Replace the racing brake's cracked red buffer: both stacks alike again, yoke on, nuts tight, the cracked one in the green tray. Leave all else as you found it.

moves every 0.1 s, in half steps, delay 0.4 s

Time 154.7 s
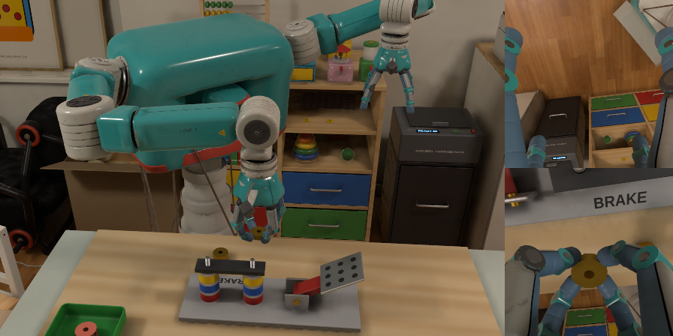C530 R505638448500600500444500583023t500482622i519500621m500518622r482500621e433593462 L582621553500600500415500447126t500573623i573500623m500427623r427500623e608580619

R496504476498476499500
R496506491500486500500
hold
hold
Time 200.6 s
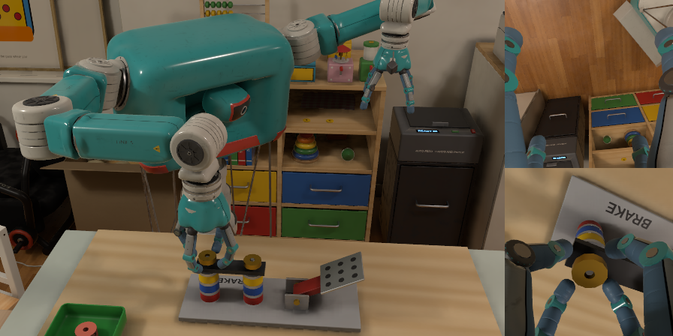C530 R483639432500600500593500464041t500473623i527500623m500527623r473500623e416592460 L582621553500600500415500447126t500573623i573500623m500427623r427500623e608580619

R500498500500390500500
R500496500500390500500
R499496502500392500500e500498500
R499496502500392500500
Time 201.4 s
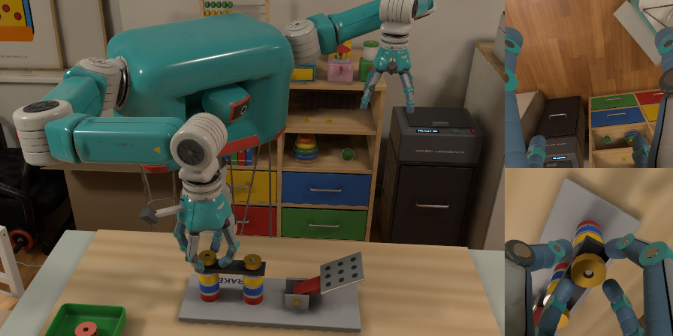C530 R483639432500600500528500596041t500473623i527500623m500527623r473500623e416594460 L582621553500600500415500447126t500573623i573500623m500427623r427500623e608580619

R499496502500398500500t500504500i495500500m500495500r505500500
R499496502500438500500t500504500i495500500m500495500r505500500
R499498502500478500500t500504500i495500500m500495500r505500500
Rt500502499i496500498m500496498r504500498
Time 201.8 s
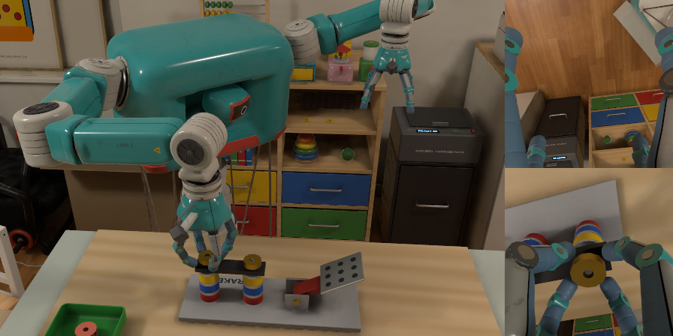C530 R483639432500600500447500585034t500476623i523500623m500523623r477500623e416595460 L582621553500600500415500447126t500573623i573500623m500427623r427500623e608580619

Rt500508496i487500494m500487494r513500494
R499498502500508500500t500513493i479500489m500480489r520500489
R499498502500546500500t500515492i477500487m500478487r522500487
R499496502500588500500t500509495i484500492m500485492r515500492
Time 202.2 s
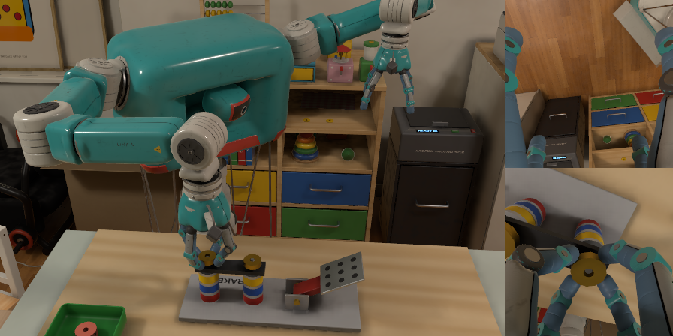C530 R483639433500600500413500550026t500480623i520500624m500519624r480500624e416595460 L582621553500600500415500447126t500573623i573500623m500427623r427500623e608580619

R499496502500606500500t500509496r515500493e500496500
R499496502498610499500
R499496502498610499500
R497496501500610500500e503492499
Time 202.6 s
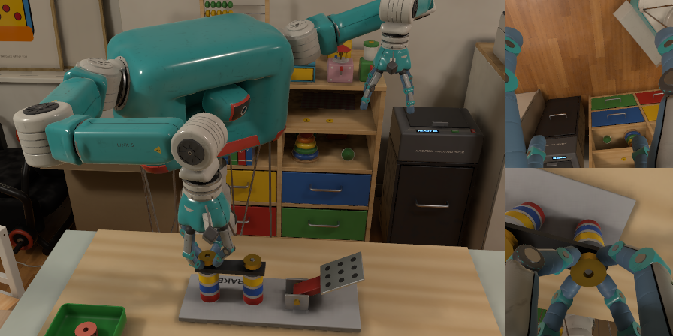C530 R483639433500600500422500562023t500481622i518500623m500517623r482500622e416595460 L582621553500600500415500447126t500573623i573500623m500427623r427500623e608580619

R497496501500610500500
R497496501500610500500t500510495m500484492r516500492
R497496501500610500500t500512494i482500490m500482490r519500490
R497496501500610500500t500513494i480500489m500480489r521500489e503496499
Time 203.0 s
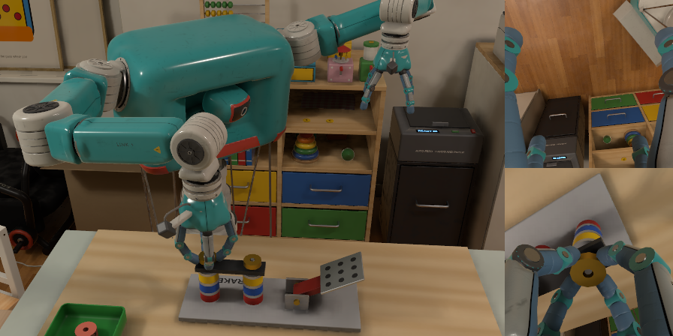C530 R483639433500600500492500600023t500481622i518500623m500517622r482500623e416595460 L582621553500600500415500447126t500573623i573500623m500427623r427500623e608580619

R497496501499610502500t500514493i479500488m500479488r522500488
R497496501500610500500
R497496501500610500500e500490500
R497496501500610500500
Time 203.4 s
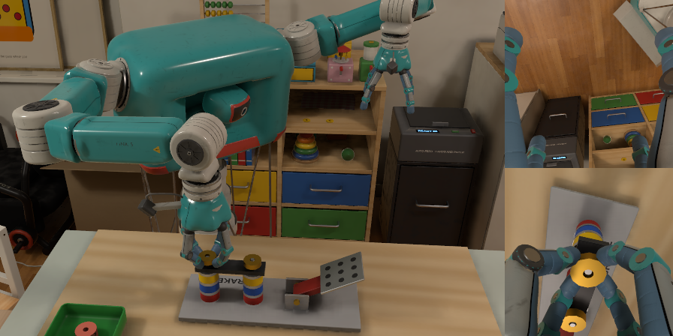C530 R483639433500600500569500573023t500481622i518500623m500518623r482500623e416594460 L582621553500600500415500447126t500573623i573500623m500427623r427500623e608580619

R496496502500610500500
R498496503500610500500
R498496503500610500500
R498496503500608500500e502492501 Le500500500
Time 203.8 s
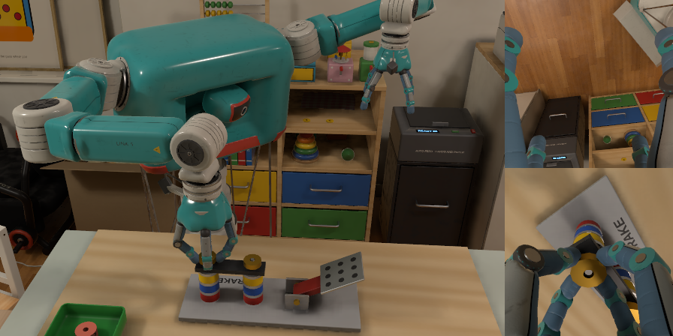C530 R483640432500600500600500499023t500481622i518500623m500518622r482500623e416593460 L582621553500600500415500447126t500573623i573500623m500427623r427500623e608580619

R498496503500610500500
R498496503500610500500
R498496503500608500500
R498496503500608500500e499492502
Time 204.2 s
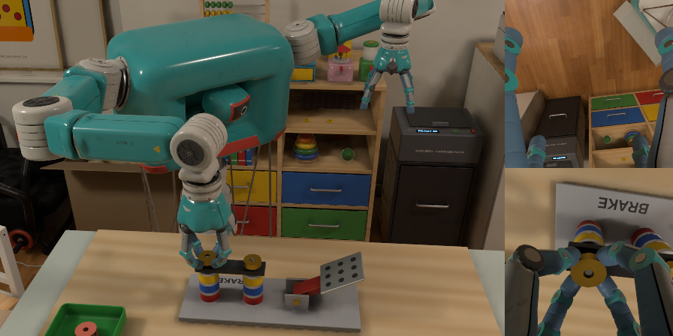C530 R483640432500600500566500425023t500482622i518500622m500518622r482500623e416592460 L582621553500600500415500447126t500573623i573500623m500427623r427500623e608580619

R499496502500610500500
R499496502500610500500
R499496502500610500500e504492500
R499496502500610500500t500510495i484500492m500484492r516500492
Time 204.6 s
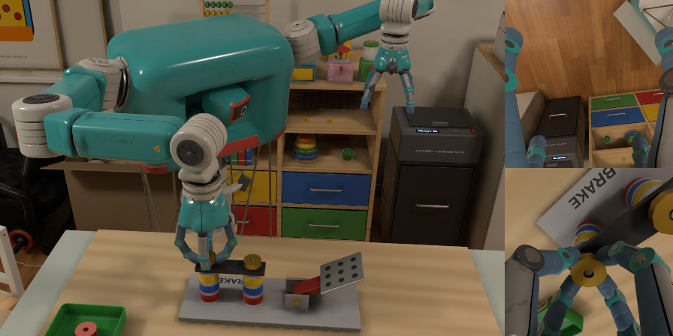C530 R483640432500600500489500401023t500481622i518500623m500518622r482500623e416591460 L582621553500600500415500447126t500573623i573500623m500427623r427500623e608580619

R499496502500610500500t500503499i494500498m500494498r506500498
R499496502500602500500t500499500i501500500m500501500r499500500
R499496502500564500500t500498500i502500500m500502500r498500500
R499498502498524499500t500497500i503500500m500503500r497500500
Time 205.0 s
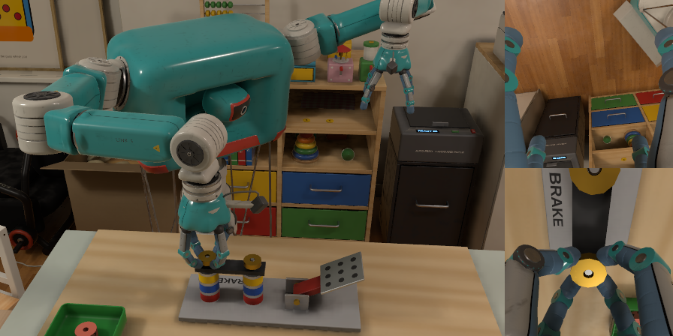C530 R483640432500600500419500441023t500481622i518500622m500517622r482500623e416590461 L582621553500600500415500447126t500573623i573500623m500427623r427500623e608580619

Rt500496500i504500500m500504500r496500500
Rt500495500i506500500m500507500r494500500
R499496502
Ri504500500r496500500
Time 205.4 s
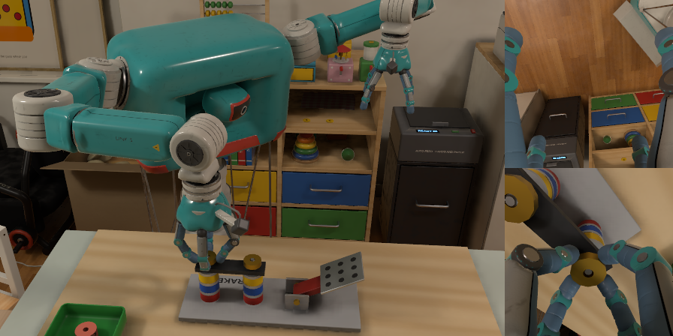C530 R483640432500600501400500506027t500479622i520500623m500519623r480500623e416589461 L582621553500600500415500447126t500573623i573500623m500427623r427500623e608580619

R499496502500492500500t500499501
R499496502500454500500t500499501e502494501
R499498502500412500500
R499496502500394500500
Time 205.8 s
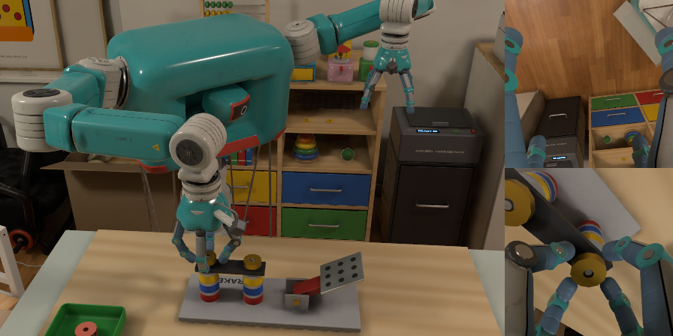C530 R483640432500600500400500508037t500474622i525500623m500525623r475500623e416589461 L582621553500600500415500447126t500573623i573500623m500427623r427500623e608580619

R499496502500390500500
R499498502500390500500
R500498500500390500500e503502499
R500496500500390500500
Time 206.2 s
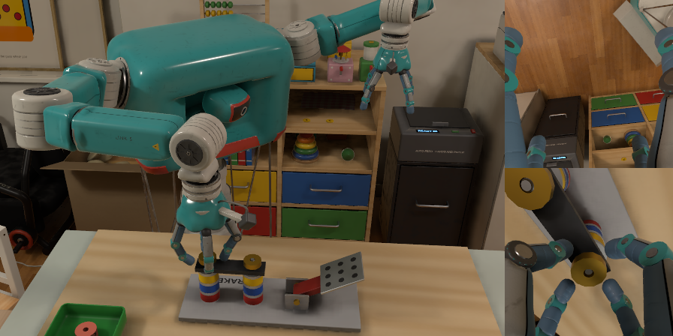C530 R483640433500600500404500473041t500473623i527500623m500527623r473500623e416589461 L582621553500600500415500447126t500573623i573500623m500427623r427500623e608580619

R499496502500392500500
R499498502500390500500
R499498502500390500500
R499498502500390500500e501502498
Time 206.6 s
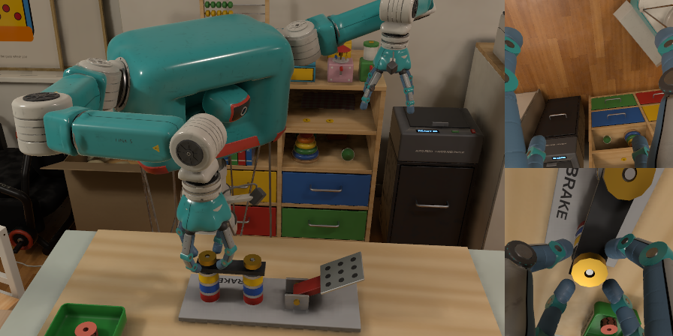C530 R483640432500600500455500411041t500473623i527500623m500527623r473500623e416590460 L582621553500600500415500447126t500573623i573500623m500427623r427500623e608580619

R499496502500390500500
R501496503500390500500
R499498502500390500500
R499498502500390500500e501498498
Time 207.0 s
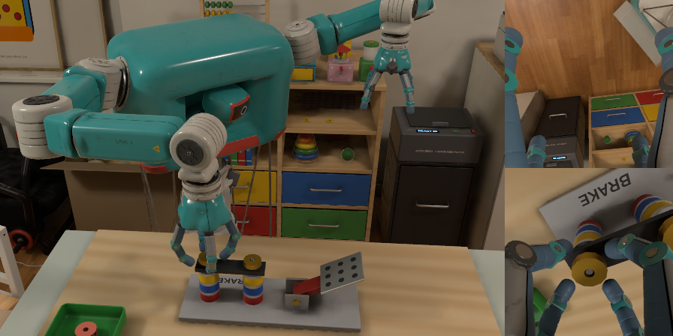C530 R483640432500600500536500407041t500473623i527500623m500527623r473500623e416592460 L582621553500600500415500447126t500573623i573500623m500427623r427500623e608580619

R499496502500392500500
R499496502500392500500
R499496502500390500500
R499498502500390500500
